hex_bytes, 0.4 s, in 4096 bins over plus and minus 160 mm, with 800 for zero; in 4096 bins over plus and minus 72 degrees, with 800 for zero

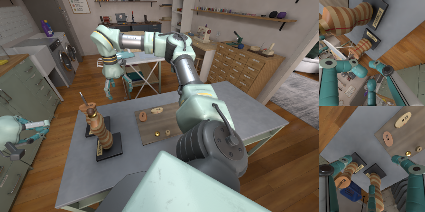R -213 350 505, -2 100 3, 62 4 -78, 104, tips 0 -60 147, 52 30 147, -52 30 147. L -420 355 255, 10 77 63, -12 64 -76, 9, tips 0 0 147, 17 -9 108, -16 -10 108. Base. Head -59 42. Camera 598, 0 67 74, 100 0 0

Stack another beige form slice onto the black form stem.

B9FA6C95580C7EE6DB433800800800800800800800800800800800800800800800EEB800800800800800800800800800800800800800800
